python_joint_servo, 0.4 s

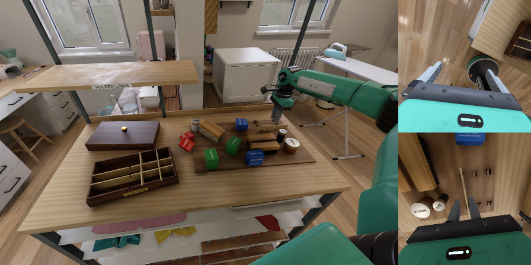R joints 104 68 -112 69 -82 83 -74, 609 -634 92, 0 0 -100, 96 -28 0, 22. L joints 138 68 -123 104 109 -98 32, 513 438 268, 0 0 -100, 0 -100 0, 110. Torso joints 625. Base. Head -23 39. Camera 134 -33 547, 71 -30 -63, -38 -92 0
right.servo_j([1.816, 1.179, -1.949, 1.198, -1.426, 1.457, -1.296])
right.gripper.move(0.022)
left.servo_j([2.412, 1.188, -2.155, 1.809, 1.900, -1.708, 0.555])
left.gripper.move(0.110)
torso.move(0.625)
base.move(0.000, 0.000, 0.000)
head.move(-0.395, 0.682)

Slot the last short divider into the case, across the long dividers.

right.servo_j([1.762, 1.164, -1.993, 1.182, -1.402, 1.367, -1.296])
